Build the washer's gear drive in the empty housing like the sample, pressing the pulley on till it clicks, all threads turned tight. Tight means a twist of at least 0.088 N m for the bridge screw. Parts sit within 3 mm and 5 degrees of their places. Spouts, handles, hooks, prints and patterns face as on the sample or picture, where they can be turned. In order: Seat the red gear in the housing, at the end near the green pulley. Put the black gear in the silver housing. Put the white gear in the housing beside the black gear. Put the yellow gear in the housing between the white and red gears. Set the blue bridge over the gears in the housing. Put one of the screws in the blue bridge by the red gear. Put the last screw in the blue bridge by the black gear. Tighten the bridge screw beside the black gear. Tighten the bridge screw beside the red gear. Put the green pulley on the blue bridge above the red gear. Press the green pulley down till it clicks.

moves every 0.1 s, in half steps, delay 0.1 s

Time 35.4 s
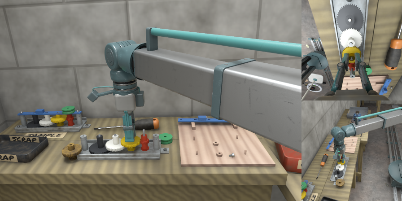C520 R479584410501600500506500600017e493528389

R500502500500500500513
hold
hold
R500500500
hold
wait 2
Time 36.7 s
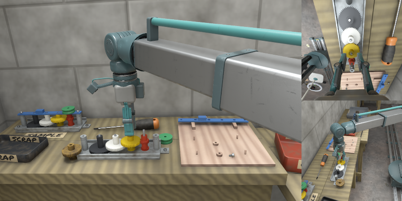C520 R480576410501600500506500600030e493523390

R583470552
R603492565500502500500
R610500569499504502500
R612502570
R613504569500504500500
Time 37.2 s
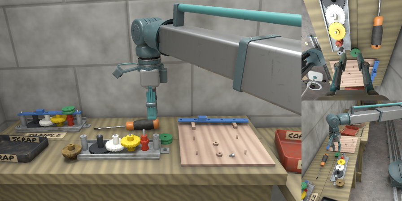C520 R498571421500600500508500600030e508517399

R613504569
R613504569500502500500
R612502570500504500500
R612506570
R607516567
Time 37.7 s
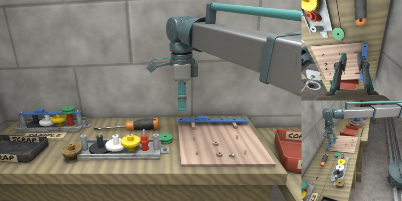C520 R521572436500600500510500599030e529517412

R597530561500502500500
R570544543
R541548525
R518536509
hold
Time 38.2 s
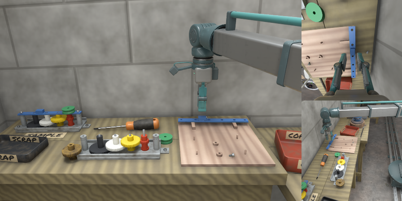C520 R537579445499600499511501599030e545523422

R502508501
hold
hold
hold
R500514500
R499530502
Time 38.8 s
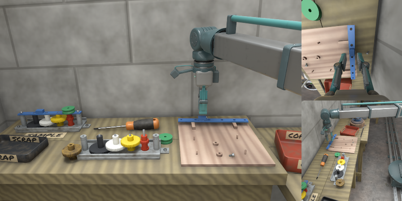C520 R537581446500600500511500599030e545525422

R499540502
R499538502
R500526500
hold
hold
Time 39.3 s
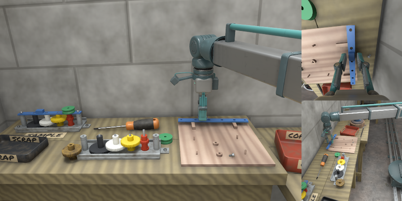C520 R537587446500600500511500599030e545531422

hold
hold
R500500500500500500476
hold
hold
hold
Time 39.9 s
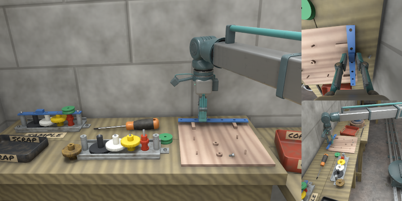C520 R537588446500600500511500599022e545531422

hold
hold
hold
hold
R500486500
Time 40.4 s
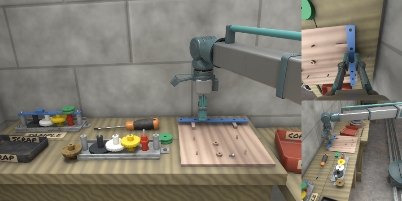C520 R537588446500600500511500599015e545531422

R500462500
R497430498
R491400496
R467400485
R431428467
